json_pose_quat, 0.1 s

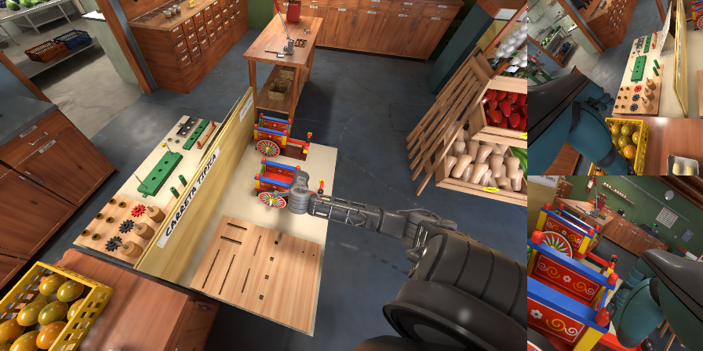R 431 -502 1075, 23 -26 -94, 37 -87 33, 0, tips 21 44 80, 17 48 125, 6 44 75, -10 40 66. L 421 400 1541, 0 0 -100, -88 47 0, 96, tips 15 12 123, 21 -106 124, 4 -106 125, -13 -107 122. Base. Head -48 55. Camera 209 -54 1807, 39 -43 -81, -74 -67 0
{"right": {"position": [0.431, -0.502, 1.075], "rotation": [0.155, 0.963, 0.206, 0.084], "gripper": 0.000, "thumb": [0.021, 0.044, 0.080], "index": [0.017, 0.048, 0.125], "middle": [0.006, 0.044, 0.075], "ring": [-0.010, 0.040, 0.066]}, "left": {"position": [0.421, 0.400, 1.541], "rotation": [0.001, 0.512, -0.859, 0.002], "gripper": 0.096, "thumb": [0.015, 0.012, 0.123], "index": [0.021, -0.106, 0.124], "middle": [0.004, -0.106, 0.125], "ring": [-0.013, -0.107, 0.122]}, "base": [0.000, 0.000, 0.000], "head": [-0.830, 0.952]}

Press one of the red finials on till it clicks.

{"right": {"position": [0.433, -0.506, 1.091], "rotation": [0.149, 0.964, 0.207, 0.078], "thumb": [0.022, 0.044, 0.081], "middle": [0.006, 0.043, 0.075]}, "left": {"position": [0.420, 0.401, 1.541], "rotation": [0.001, 0.513, -0.859, 0.001]}}
